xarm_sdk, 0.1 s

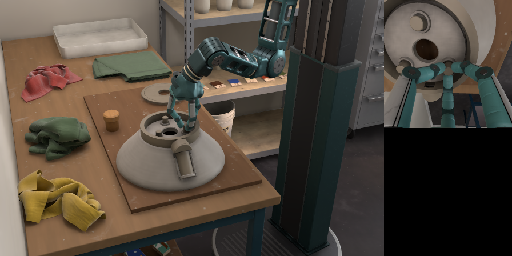R 441 19 950, 3 2 -100, -76 65 -1, 13, tips 0 -14 152, 14 8 152, -13 7 152. Base. Camera 1088 1117 1673, -45 -74 -50, -86 52 0
arm.set_servo_cartesian([441.3, 18.9, 950.2, -179.4, 1.8, -130.4])
arm.set_gripper_position(77)
arm.move_thumb(0.0, -14.3, 152.3)
arm.move_index(13.6, 7.9, 152.1)
arm.move_middle(-13.0, 7.5, 152.2)
base.move(0.0, 0.0, 0.0)

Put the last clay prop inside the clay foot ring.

arm.set_servo_cartesian([441.1, 19.1, 944.8, -179.3, 1.8, -130.4])
arm.set_gripper_position(0)
arm.move_thumb(0.0, -8.1, 149.7)
arm.move_index(6.3, 3.9, 148.5)
arm.move_middle(-4.2, 2.6, 147.4)
base.move(-0.2, 0.0, 0.0)
